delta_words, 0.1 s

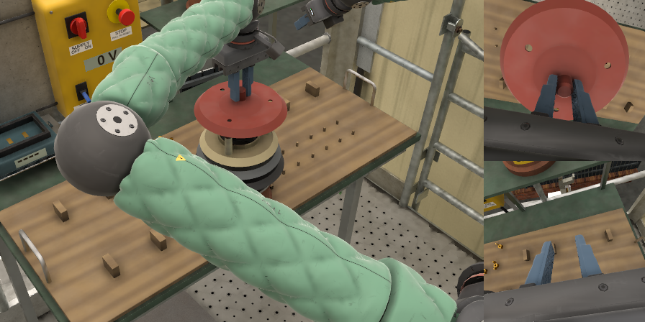R 165 705 1320, -42 71 56, 80 0 60, 31. L 7 714 1031, 1 100 0, -78 1 -62, 21. Base. Camera 1043, 1 66 75, 100 -1 0

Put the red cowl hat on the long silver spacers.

R right 1 up 2 away 4 ccw 1 L left 1 down 6 near 1 tipaway 0 close 21 B500500500
